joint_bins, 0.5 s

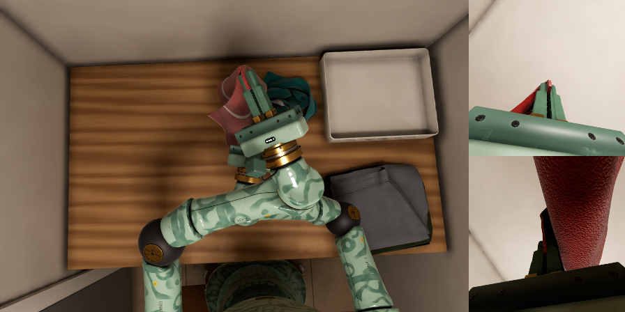R joints 80 -2 -62 95 5 -115 97, 655 3 1184, 97 -22 13, 23 97 -4, 3. L joints 127 2 -76 74 43 -116 -43, 663 37 1429, 90 36 24, 21 -85 48, 3. Torso joints 261. Base. Camera 451 73 2025, 14 -1 -99, -6 -100 0

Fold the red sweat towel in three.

136 153 133 154 156 129 100 0 122 131 165 130 156 111 155 1 128 129 128 128
